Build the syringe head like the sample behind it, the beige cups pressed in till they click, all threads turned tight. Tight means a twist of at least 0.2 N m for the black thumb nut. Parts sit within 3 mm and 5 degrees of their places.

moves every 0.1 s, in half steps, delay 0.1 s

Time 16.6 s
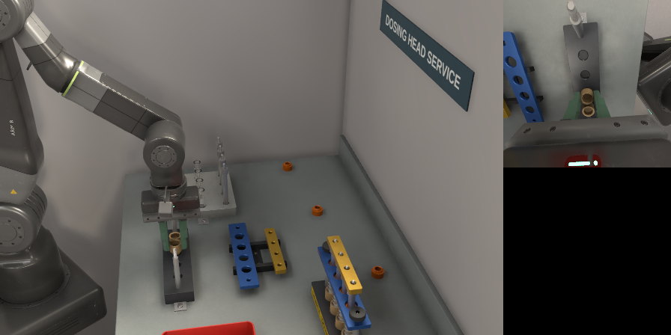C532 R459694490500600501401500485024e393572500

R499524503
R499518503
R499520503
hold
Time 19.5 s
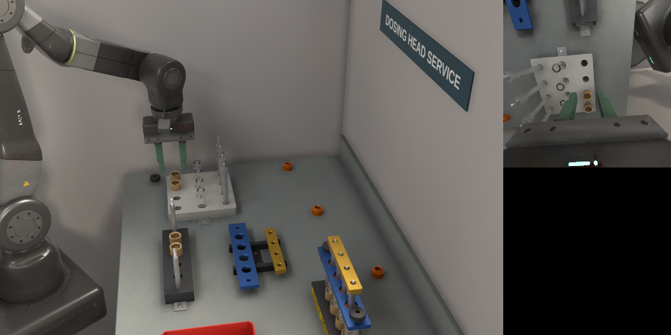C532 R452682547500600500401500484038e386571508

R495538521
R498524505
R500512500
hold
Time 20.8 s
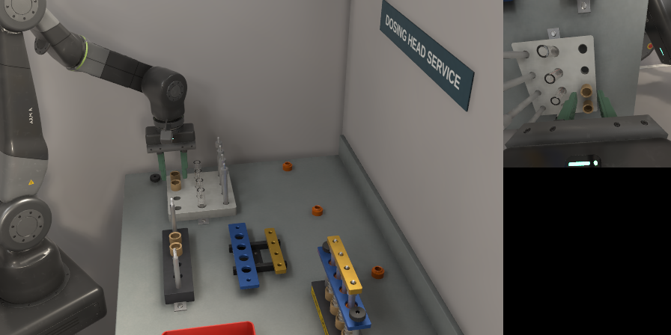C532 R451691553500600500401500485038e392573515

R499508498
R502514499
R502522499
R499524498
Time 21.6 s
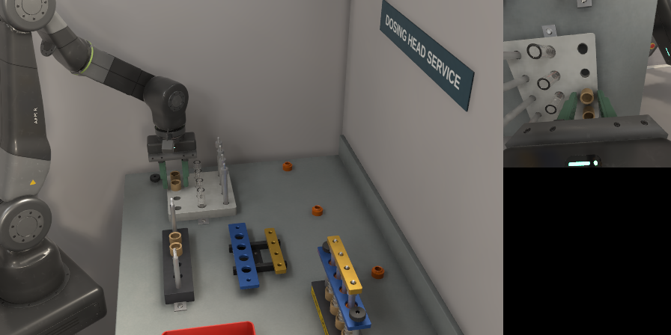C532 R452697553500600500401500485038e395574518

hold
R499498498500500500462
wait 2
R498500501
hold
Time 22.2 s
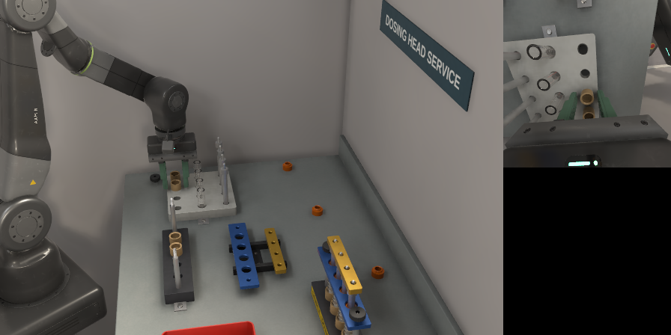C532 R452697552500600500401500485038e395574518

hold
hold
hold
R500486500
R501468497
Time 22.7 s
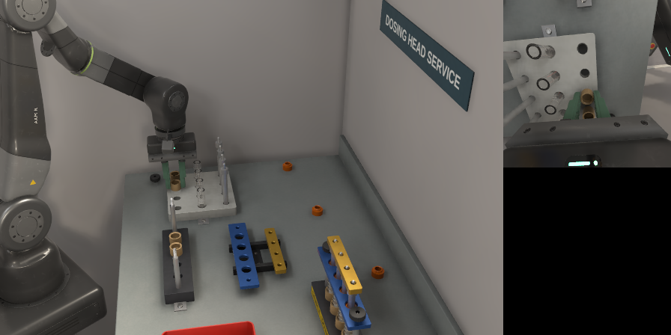C532 R452697553500600500401500484024e395574518

R501442485
R502424467
R505420445
R508426426
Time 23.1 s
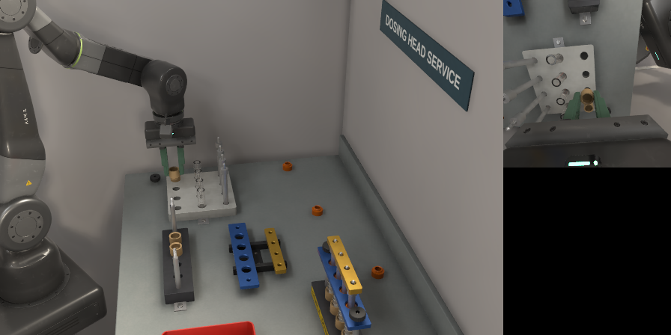C532 R452684548500600501401500484024e389572511

R510436415
R512444408
R514456403
R515464398
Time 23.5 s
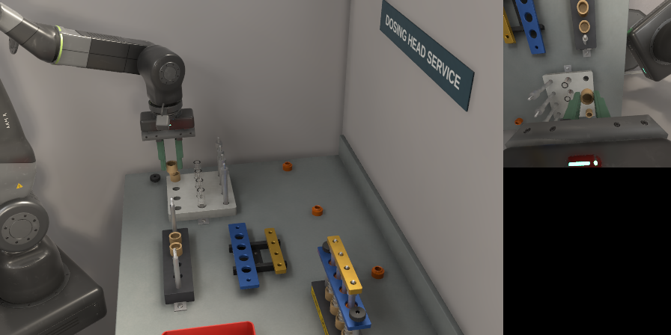C532 R454671529500600501401500485024e379570500

R514474396
R513484394
R514496392
R514510392
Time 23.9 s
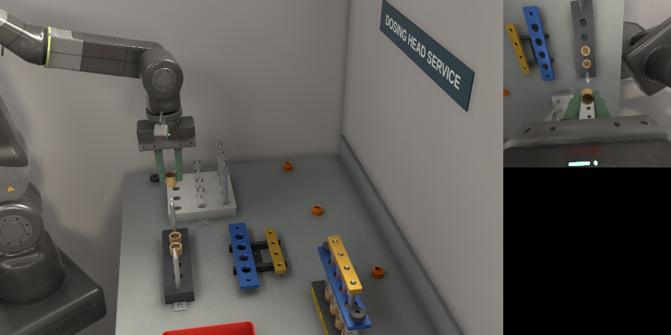C532 R457666507500600501401500485024e373570497

R513532399
R513552410
R511572427
R508584448
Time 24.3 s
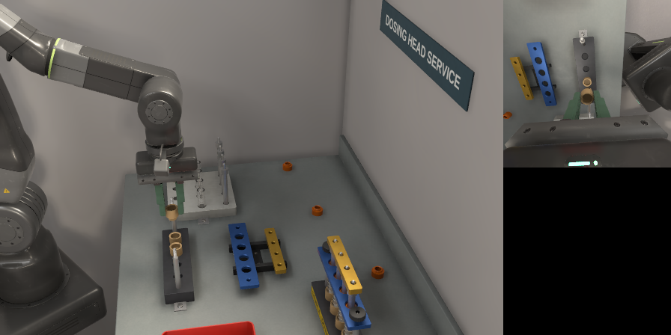C532 R460673487500600501401500485024e378570499

R502582471
R499568487
R501546497
R500528500
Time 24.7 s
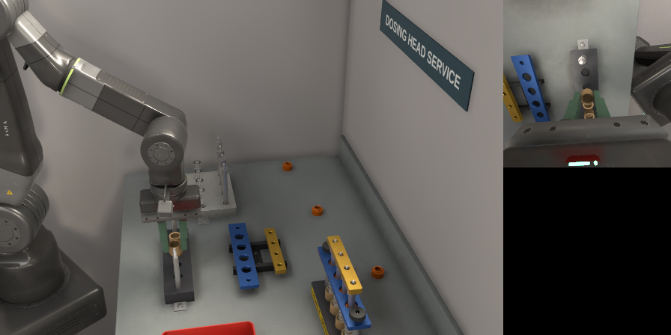C532 R460689481499600500401500484024e390571498

R498512501
R498504501
hold
hold
hold
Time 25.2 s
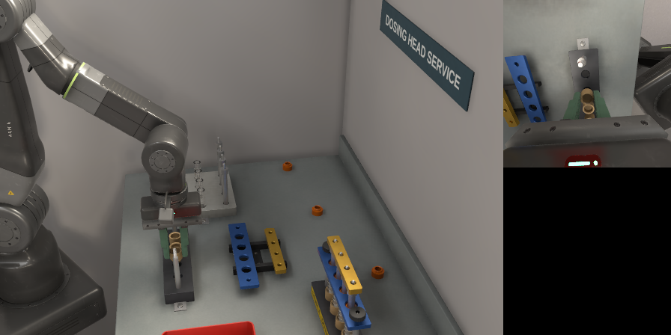C532 R460692481500600500401500485024e394572498

hold
hold
R499498503
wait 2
R498500501
hold
R498502501
R498506501502500499500
R500512500
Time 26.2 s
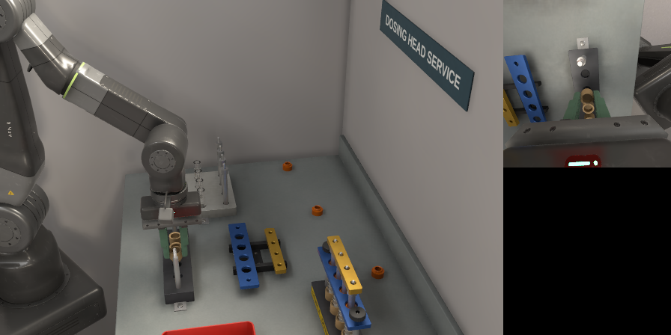C532 R460692481500600500401500485024e393572498

R500514500
R500516500
R498520501
R499524503
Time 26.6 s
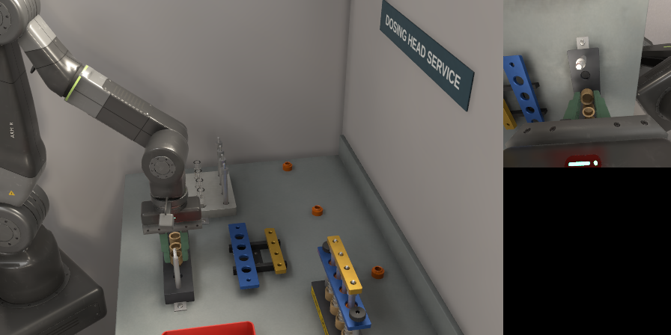C532 R460694481500600501401500484024e396572498

R499520503
R499518503
hold
hold
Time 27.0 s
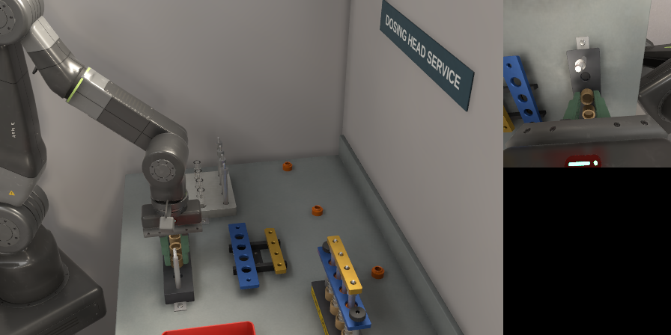C532 R461696481500600501401500484024e397572498

R497510503
R497502503501500502514
R497500503
hold
hold
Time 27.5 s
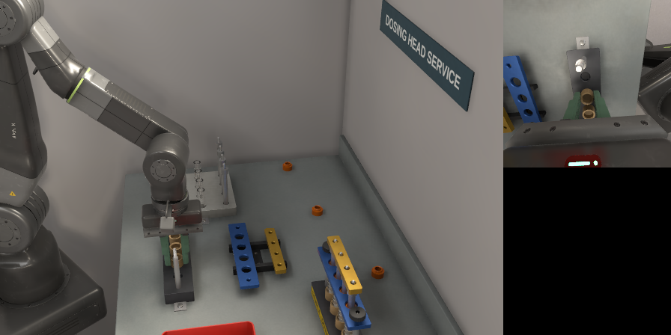C532 R461696481500600500401500484024e397572498

hold
hold
R500496500
R500484500
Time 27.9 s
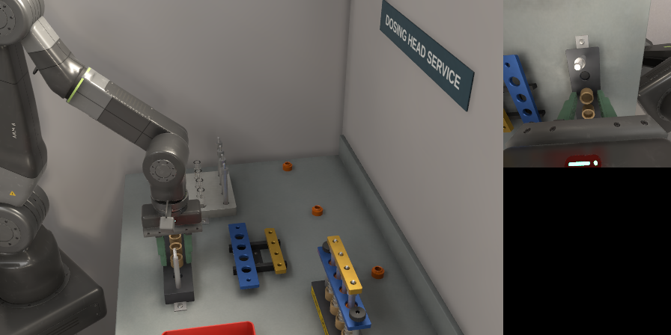C532 R460696481500600501401500484038e397572498

R498468501
R497440510
R496418523
R492414546
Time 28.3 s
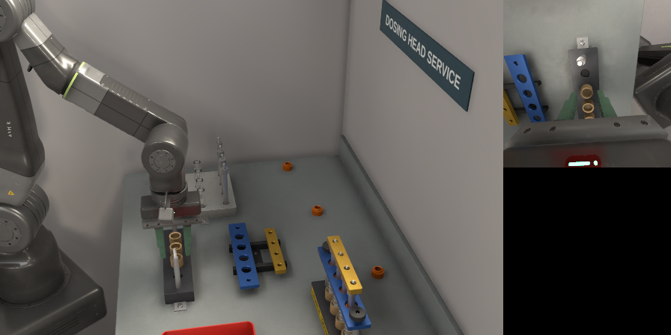C532 R460689482500600501401500485038e391571498

R490426568
R489444588
R485462600500500500500
R484480609
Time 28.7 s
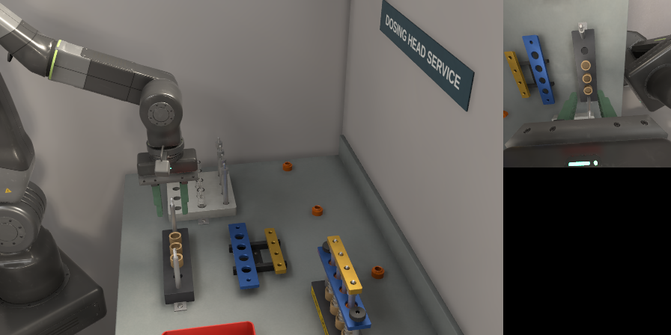C532 R459673495500600500401500484038e378570499

R485494611
R485506611
R485514611
R484520609
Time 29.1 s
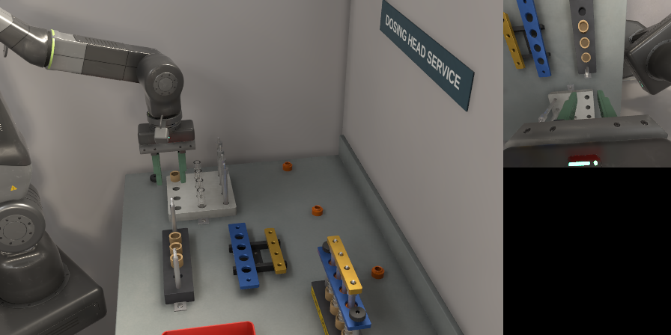C532 R455671518500600500401500484038e376570498

R486526608
R485532606
R487536606500500500500
R487542601
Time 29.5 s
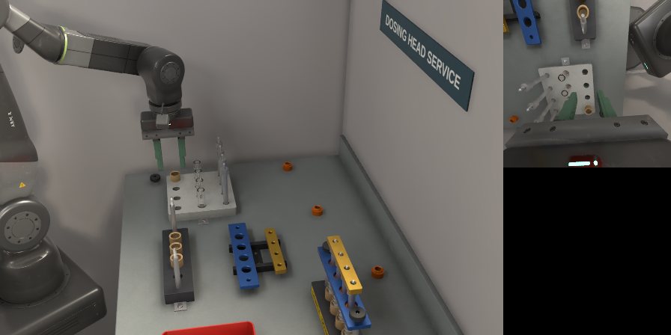C532 R452676541500600500401500484038e382571503

R486548593
R489550571
R493548550
R497540525
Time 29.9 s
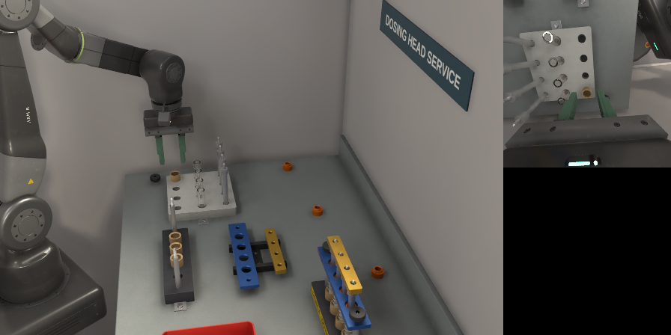C532 R450685560500600499401500484038e390572515

R499528509
hold
R499504498
hold
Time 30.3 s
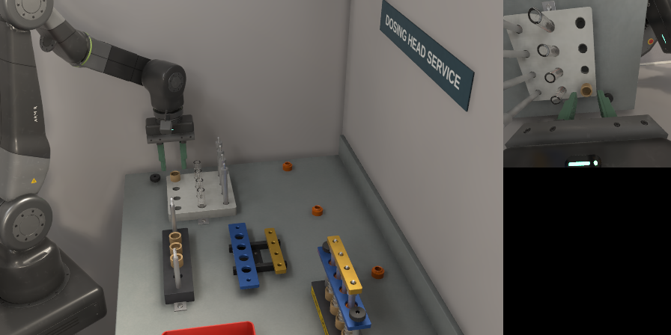C532 R450691563500600499401500484038e393574520

hold
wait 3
R499500496
hold
R499498498
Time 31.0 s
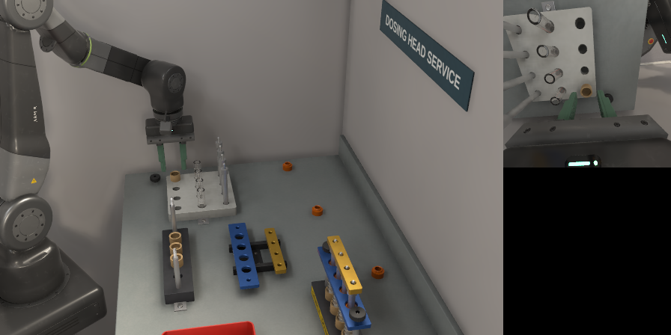C532 R450691563500600500401500484038e393574520

hold
hold
R501506497
R501514497
R501522497
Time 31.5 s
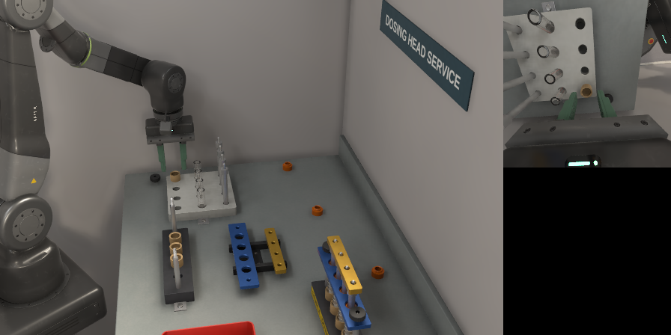C532 R450691563500600500401500484038e393574520

R500526500
R500520500
R500512500
R499504498
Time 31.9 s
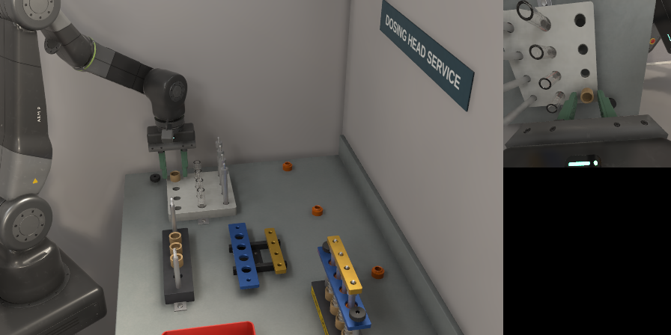C532 R450696563500600500401500484038e396575523

hold
hold
R498500501500500500462
hold
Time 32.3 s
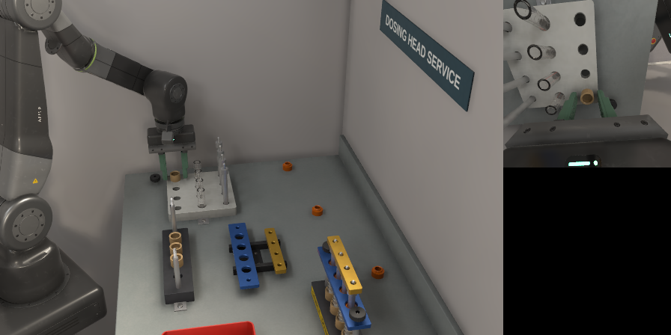C532 R450697563500600500401500484038e396575523

hold
R499498498
hold
hold
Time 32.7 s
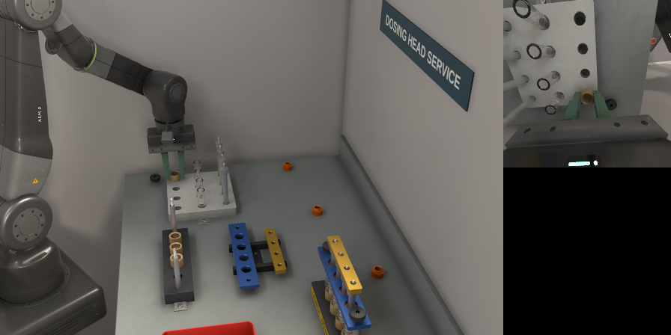C532 R450697563500600500401500484024e396575523

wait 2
R499484498
R500466496
R502438482
R504420464
R507418440
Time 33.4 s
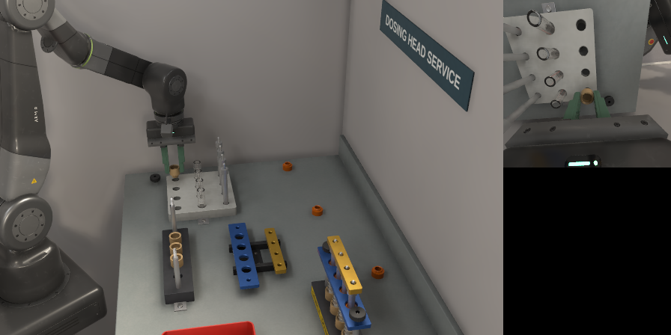C532 R450690562500600500401500484024e393573518

R511428421
R512440408
R513450401
R513460394
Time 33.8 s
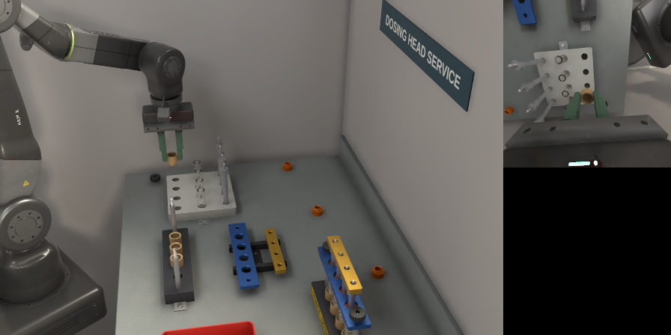C532 R452674546500600500401500484024e383571505

R514466392
R516474391
R515482389
R515492387
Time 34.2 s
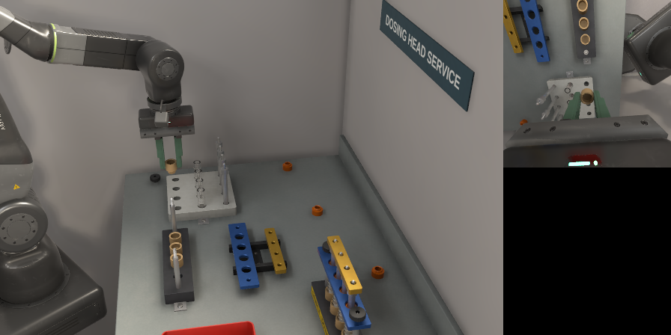C532 R455667523500600501401500484024e375570498

R515498387
R517508388
R517518388
R515532394
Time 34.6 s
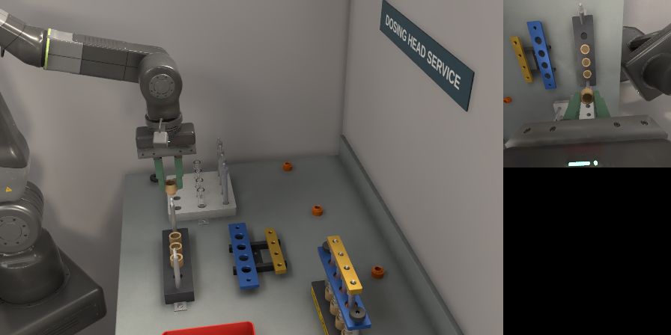C532 R458666499500600501401500484024e374570498

R513546401
R512566414
R510580432
R505580457
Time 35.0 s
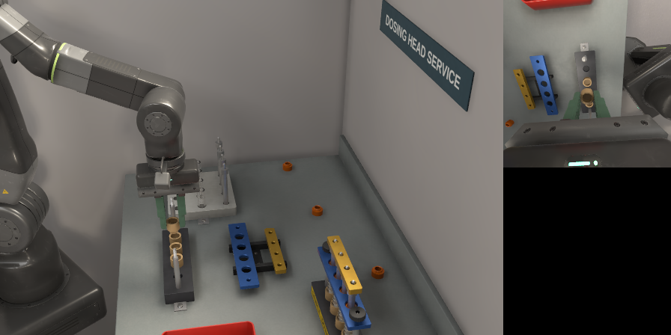C532 R461675478500600500401500485024e383571498

R502570478
R502550493
R500530500
R498514501
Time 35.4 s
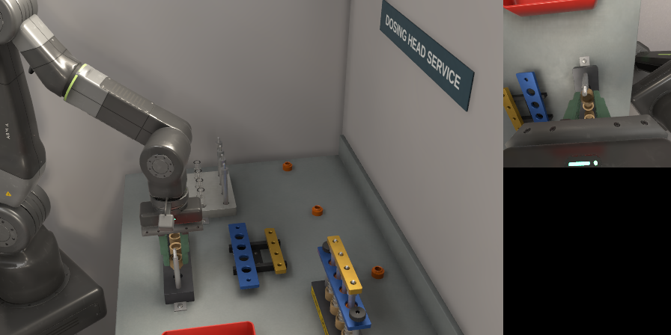C532 R462690472500600500401500484024e395572496

hold
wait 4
R499498503
hold
R499500503
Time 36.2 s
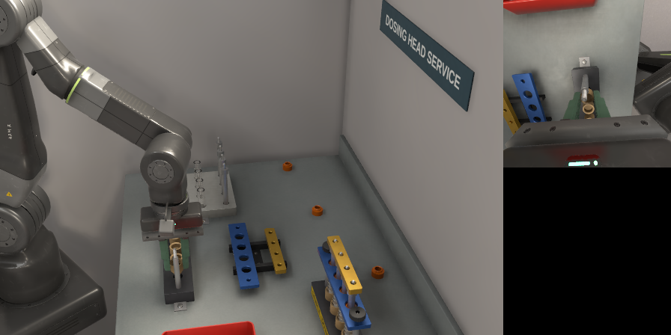C532 R462692472500600500401500484024e396572496

R499500503
hold
hold
R498504501
R498510501
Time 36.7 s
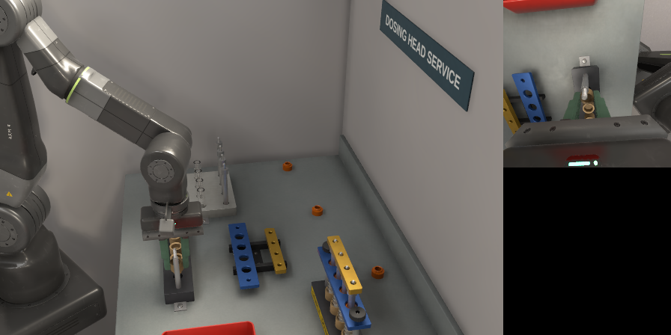C532 R462692472500600500401500484024e396572496

R500512500
R500512500
R498518501
R498522501
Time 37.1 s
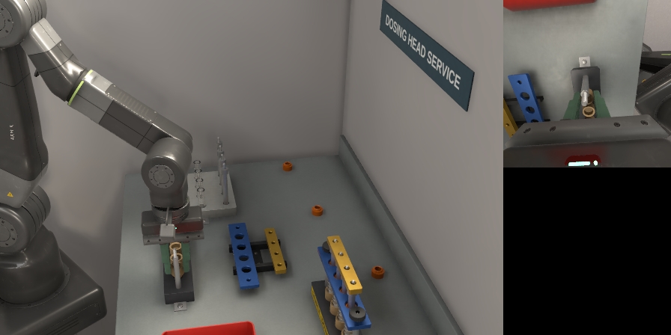C532 R462694472500600500401500484024e398573496

R499524503
R499518503
R499518503
hold
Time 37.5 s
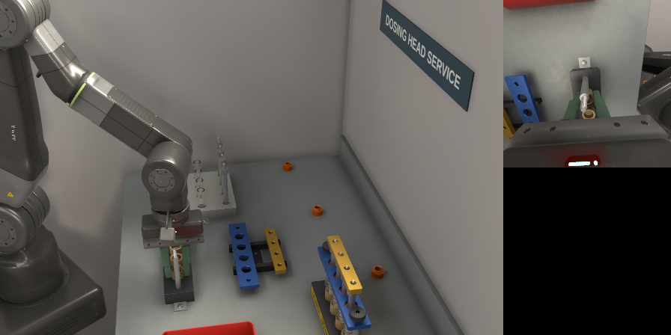C532 R462696472500600499401500484024e400573496

hold
R499510503
R499502503500500500514
R499500503
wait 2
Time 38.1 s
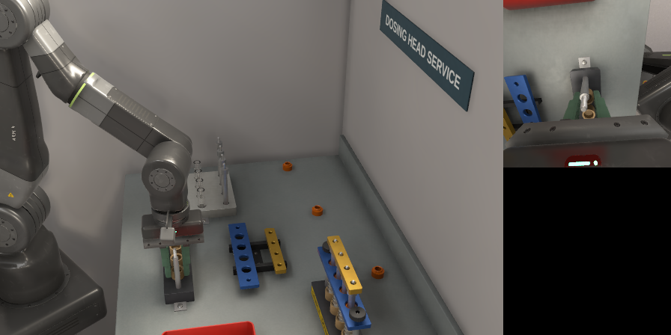C532 R462696472500600499401500484024e400573496

hold
hold
R498496501
R498486501
R499472503500500500493
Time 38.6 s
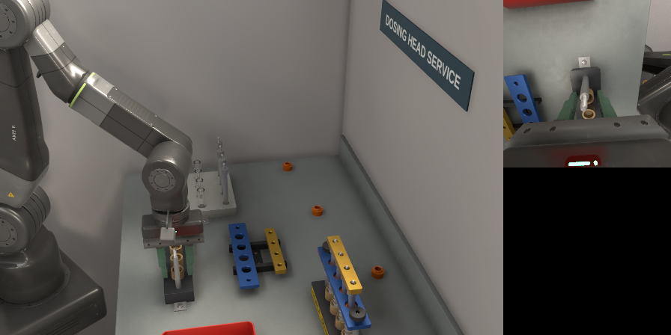C532 R462696472500600499401500484038e400573496

R506460517
R514452535
R520452563
R524458585
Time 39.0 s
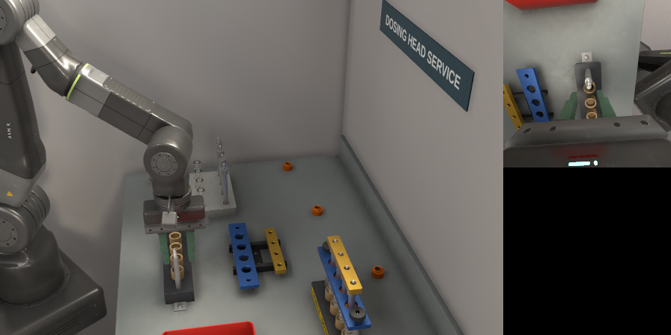C532 R463688476500600499401500485031e394572497

R524466596
R521474599
R516480603
R512484605
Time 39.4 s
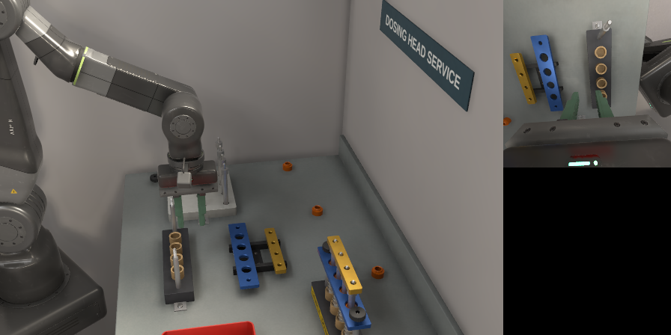C532 R468681495500600499401500484031e391571501

R506488605503500501500
R499494605
R494502601
R491510593502500499500
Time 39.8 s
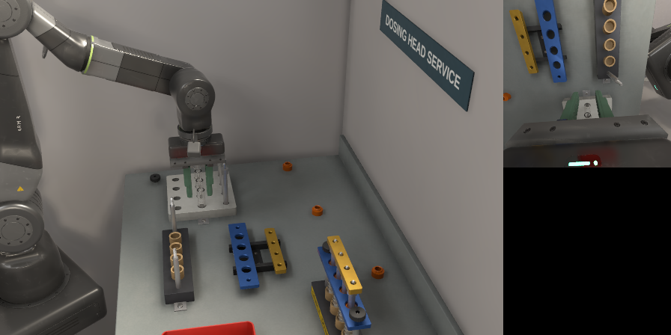C532 R470678517500600499401499484031e392572505

R489520573
R491526550
R495526526
R497522508
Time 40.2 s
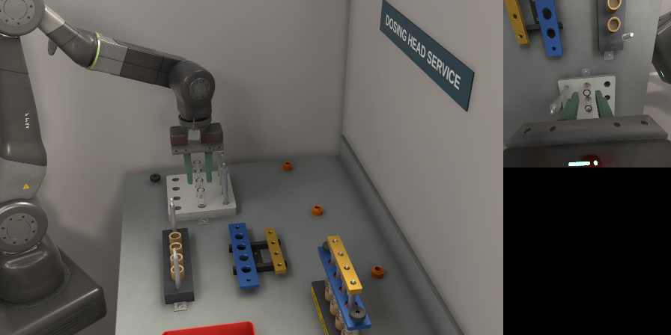C532 R469682533500600499401500484031e395573510

R498512501
hold
hold
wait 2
R500508500
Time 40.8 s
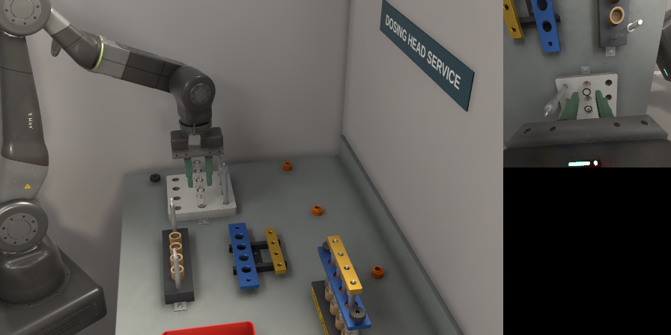C532 R468685534500600500401500484031e396573511

R500516500
R499524498
R499528498
R500524500
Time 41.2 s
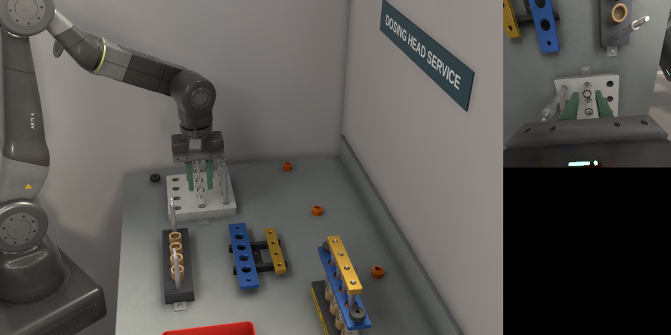C532 R469688534500600500401500484031e398573512

R498514501
hold
hold
R500500500500500500481
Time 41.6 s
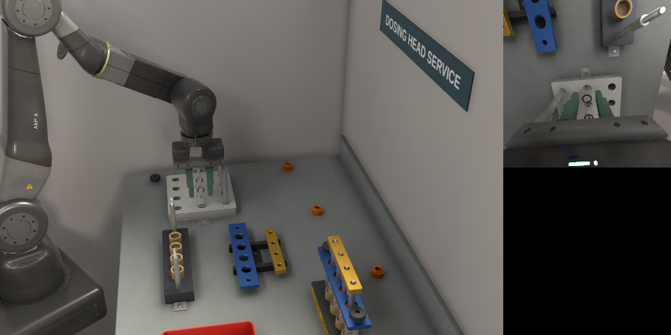C532 R469691534500600500401500484031e400574513

hold
hold
hold
hold
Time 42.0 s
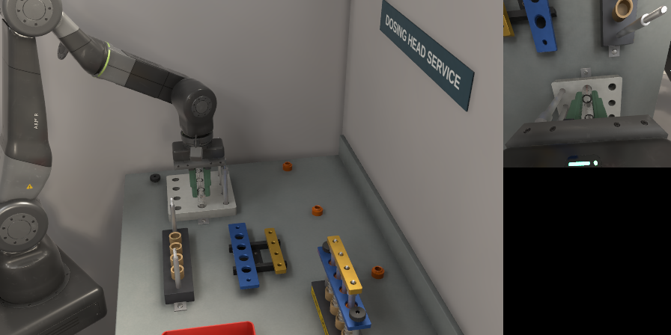C532 R469691534500600500401500484017e401574513

hold
R497484499
R499466498
R504446488
R509434473
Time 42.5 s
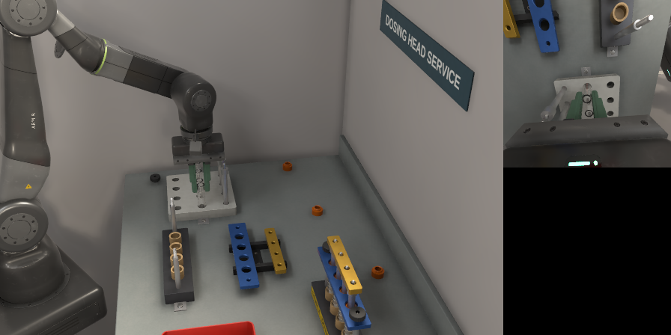C532 R469687534500600500401500484017e399574512

R516432447
R516442419
R503456400
R482468398
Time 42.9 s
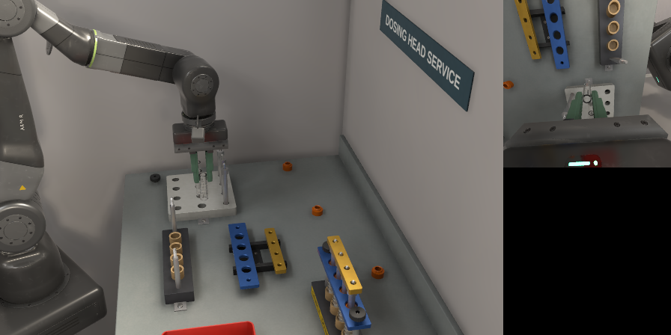C532 R472674521500600500401500484017e393572506

R454486406
R436506422
R438526444
R455538466
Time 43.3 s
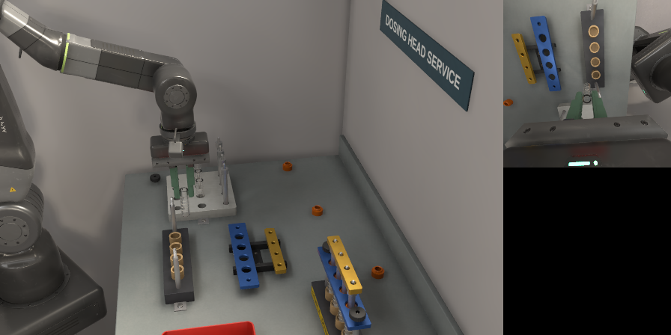C532 R462672502500600500401500484017e382570500

R477536485
R492526497
R498514501
hold
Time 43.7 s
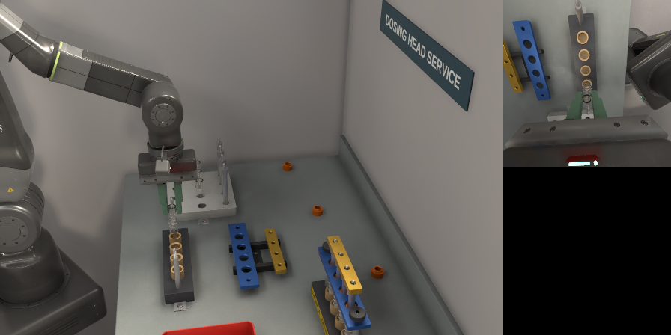C532 R458679499500600500401500484017e380570499

hold
hold
R498504501
R501508502
R501510502
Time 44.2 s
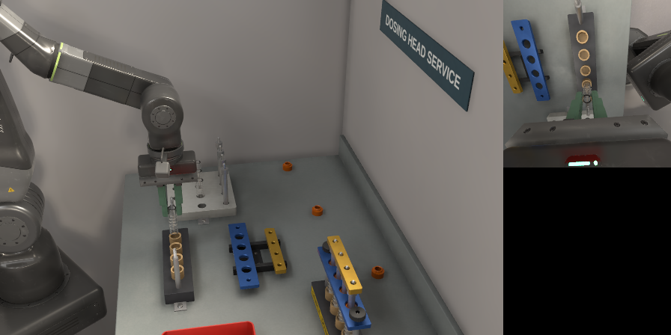C532 R457680499500600500401500484017e380570499

R500512500
R498512501
R498512501
R498514501
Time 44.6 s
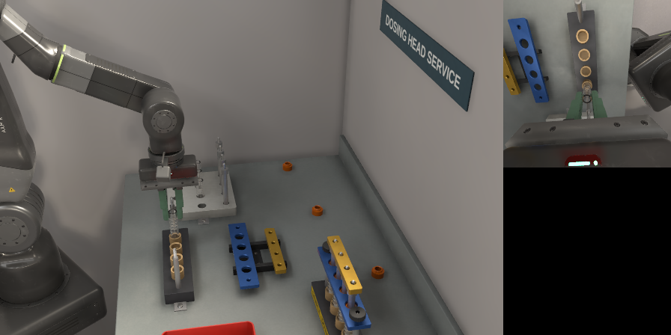C532 R458682499500600500401500484017e382570500

R498518501500500500500
hold
hold
R498500501500500500514
hold
